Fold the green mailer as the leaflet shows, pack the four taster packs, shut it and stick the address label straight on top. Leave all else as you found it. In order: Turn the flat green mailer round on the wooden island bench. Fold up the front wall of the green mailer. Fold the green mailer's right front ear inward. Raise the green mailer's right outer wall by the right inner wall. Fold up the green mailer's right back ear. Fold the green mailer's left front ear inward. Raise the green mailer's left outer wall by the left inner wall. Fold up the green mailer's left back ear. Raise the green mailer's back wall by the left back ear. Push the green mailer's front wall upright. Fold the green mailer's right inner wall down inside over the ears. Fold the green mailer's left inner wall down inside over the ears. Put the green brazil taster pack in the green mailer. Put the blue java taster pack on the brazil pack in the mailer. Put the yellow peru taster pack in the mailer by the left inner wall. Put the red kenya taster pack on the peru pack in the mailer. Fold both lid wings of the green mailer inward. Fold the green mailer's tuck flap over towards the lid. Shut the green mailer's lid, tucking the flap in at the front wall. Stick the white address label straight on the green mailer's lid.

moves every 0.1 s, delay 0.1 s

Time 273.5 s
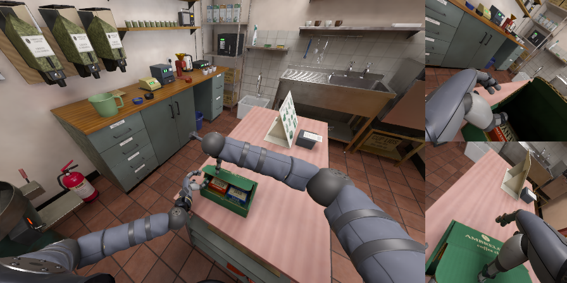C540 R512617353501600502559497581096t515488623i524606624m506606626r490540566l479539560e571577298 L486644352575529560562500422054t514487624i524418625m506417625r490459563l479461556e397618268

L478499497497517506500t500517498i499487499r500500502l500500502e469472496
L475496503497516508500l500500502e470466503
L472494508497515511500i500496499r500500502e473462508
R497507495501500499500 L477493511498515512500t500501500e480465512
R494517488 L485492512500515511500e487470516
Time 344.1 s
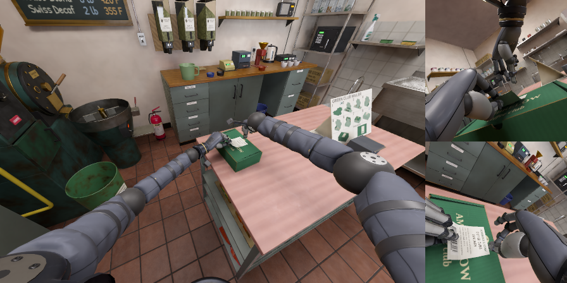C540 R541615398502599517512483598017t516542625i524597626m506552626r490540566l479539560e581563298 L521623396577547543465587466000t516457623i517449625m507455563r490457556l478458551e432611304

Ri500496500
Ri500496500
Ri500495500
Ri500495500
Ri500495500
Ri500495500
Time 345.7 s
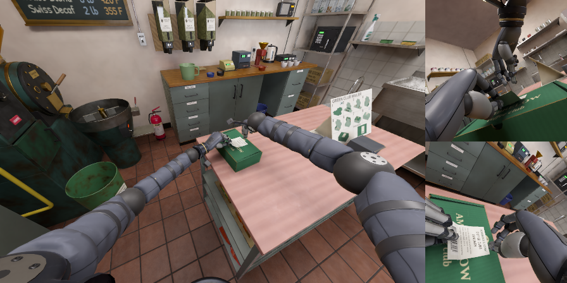C540 R541615398502599517512483598005t516543625i524573625m507551626r490540566l478539560e581563298 L521623396577547543465587466000t516457623i517449625m507455563r490457556l478458551e432611304

R496514510i500495500 L501500501
R496517512i500495500 L501500501499500499500
R496517511i500495500 L502500501
R498515506i500495500
R499512502i500495500 L501499500
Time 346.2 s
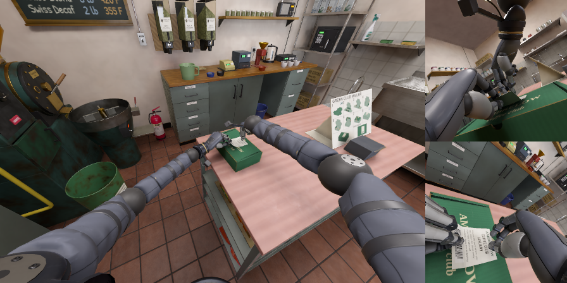C540 R539622403502599517512483598001t516543625i524565626m507551626r490540566l478539560e573567300 L522623396577547542466587465000t515457623i517449625m507455563r490457556l478458551e433611304

R501511500i500494500
R500510500i500494500
R500510500i500494500
Ri500494500
Ri500494500
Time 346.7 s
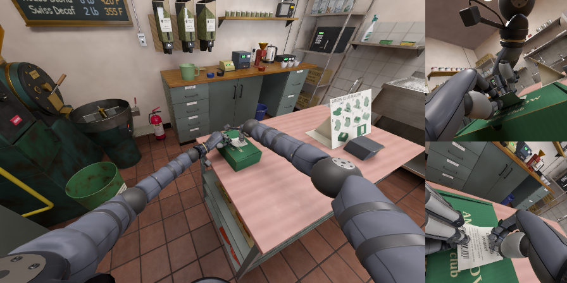C540 R539625404502598518512482598000t516544625i524556626m507552626r490540566l478539560e571570300 L522622397577547543466587465000t515457623i517449625m507455563r490457556l478458551e433611305

Rt501515494i498492497m499492496r500500498l501500498
Rt502522490i497490495m499488494r500500497l501500497
Rt503526487i497488494m498487492r500500497
Rt504531483i496485492m497485490r500500497l500500497
Rt502527486i496487494m496487493r500500497 Lt505479490i507533481
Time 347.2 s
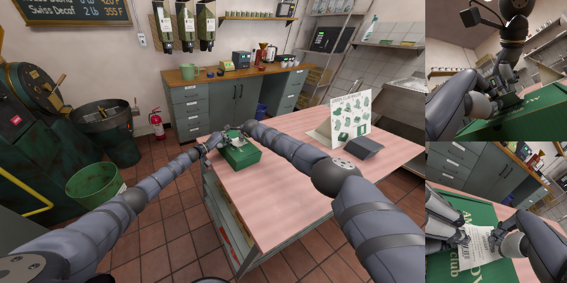C540 R539625404502598517512482598000t517546624i524553625m508550625r490540564l479539557e571570300 L522622397577547543466587465000t515457623i517449625m507455563r490457556l478458551e433611305

Rt503531482i497483492m496485491r500500497l501501498 Lt501494498i502510496
Rt505536477i498479489m497483489r500500497l501501498 Lt500501500i500499500
Rl500501498 Lt500502500i500497500
Rm498483489r500501497l500500498 Lt500503500i499497500
Rt505534478i496481490l500501498 Lt500505500i499495499m500500501
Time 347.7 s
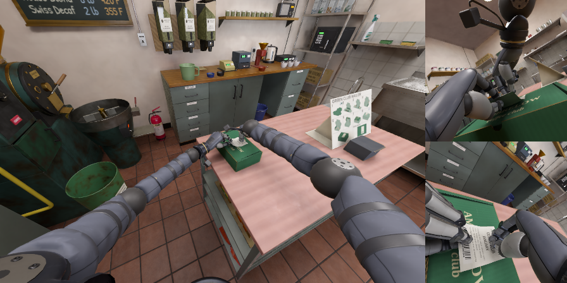C540 R539626404502598518511482598000t516549623i523553625m506548624r490540559l479540554e571570300 L522622396577547543466587465000t515459623i517447626m507455563r490457556l478458551e433611305

Lt500515501i499487500m500499504r500500503l500500503
Rr500501499l500501499 Lt500521500i499485500m500500505r500503506l501502505
Rl500501499 Lt500520500m500501507r500501504l500501503
Rr499501499 Lt500515499m500501506r500502504l501502504
R503506500r499501499 Lt501511500m500500502r500502503l500501504
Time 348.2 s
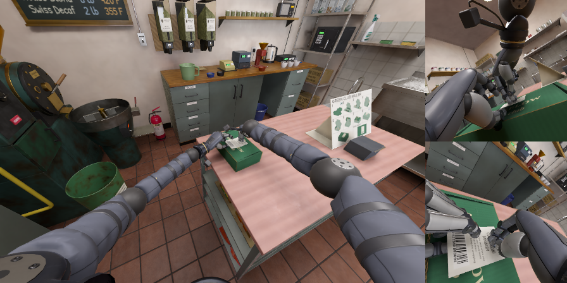C540 R538626404502598518511482598000t516549622i524552625m506548624r490541557l478542551e571570300 L522622397577547543466588465018t515477623i516431625m507455569r490459561l478460555e433611305

Rr500501499 Lt501510500m499500502r500502503l501501503
Rr500501499 Lt501509501r500500502l500500502
Lm500500502
L499503500t500508502m500500502r500499501
hold
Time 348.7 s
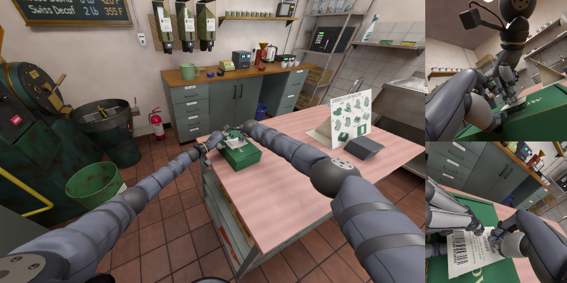C540 R538626404502598518511482598000t516549622i524553625m506548624r490543556l478542551e571570300 L522621397578547543466588466022t515480623i516430625m506456573r490460565l478461559e433611305

L500503500r500500501
L500503501t500506501
L500502501
Lt500505501
R502504500 L500502501t500504501
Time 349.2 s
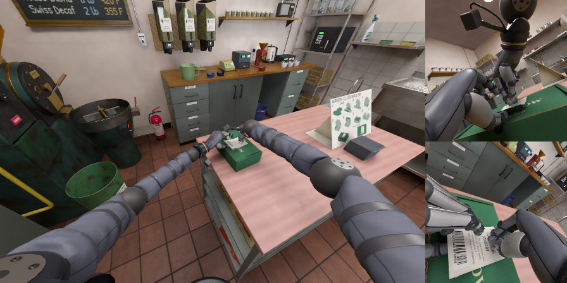C540 R539626404502598518511482598000t516549622i524553625m506548624r490543556l478542551e571570300 L522621397578547543466588465023t515481625i515430625m506456574r490460566l478461560e433611305

R501498499e503494500 L500502501
R498492498 Lt500503500
R491490495 L500501500t500502500
R485494492 Lt500501500
R487501494t505533479 Lt500501500
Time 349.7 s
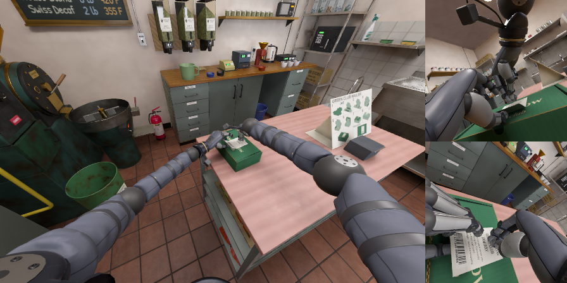C540 R537623402502599517512483598000t516550622i524553625m506548624r490543556l478542551e572568300 L522621396577547542466587465023t515481625i515430625m506456574r490460566l478461560e432610304

R492507496
R496512497 Lt499500500
R498512498t503526485i496485493m499487492r500501498l500501498 L500500500
R499507499t501518490i497490496m499491495 L497498498t499499499
R499506499t500509495i498494498m499497499r500501498 L493497497
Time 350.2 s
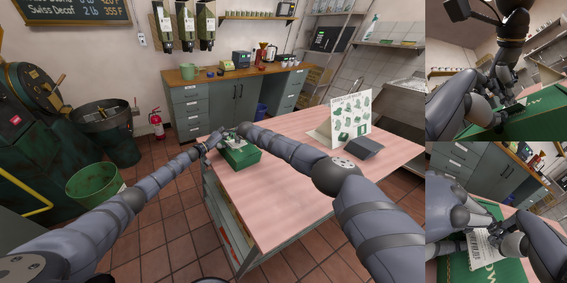C540 R533626400502598517512482598000t516550622i525553625m506547623r490543555l478542550e571569300 L522621396577547542466587465023t515481625i515430625m506456574r490460566l478461560e432611304

Rt499497500i498499500m501503502r500501498l499501498 L491497496t500497500
Rt499490503i500501501m501507504r500501500l500500501 L493498496t500497500
Rr500499503l501498503 L496499498
Rt497492502r500499505l502498504
Ri500501501r500498505l501498504
